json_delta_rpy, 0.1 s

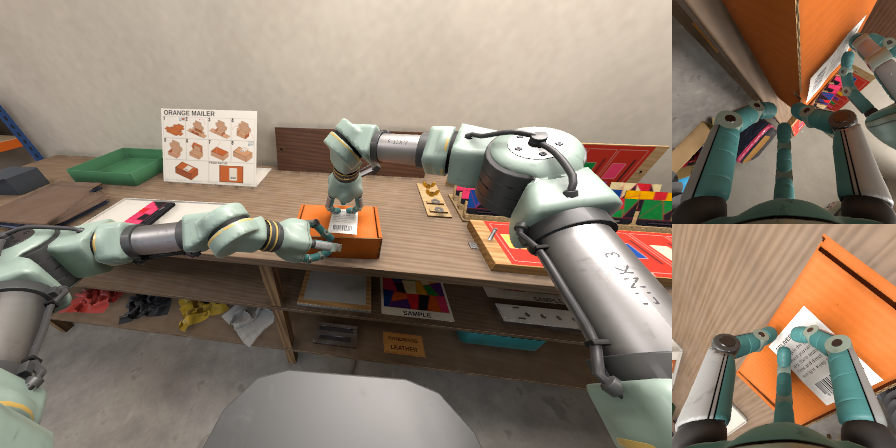R 659 24 96, 44 3 -90, -90 -7 -44, 20, tips 0 -18 146, 15 9 147, -16 9 147. L 507 49 83, 50 -66 -56, 85 24 47, 20, tips 0 18 146, 16 -9 147, -15 -9 147. Base. Head 4 37. Camera 111 8 452, 79 5 -61, 7 -100 0

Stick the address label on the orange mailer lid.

{"right": {"position": {"x": -1.0, "y": 0.0, "z": 0.1}, "grip": 0.20}, "left": {"position": {"x": -1.2, "y": 6.6, "z": -6.2}, "rotation": {"roll": 3.3, "pitch": -1.4, "yaw": -4.1}}}
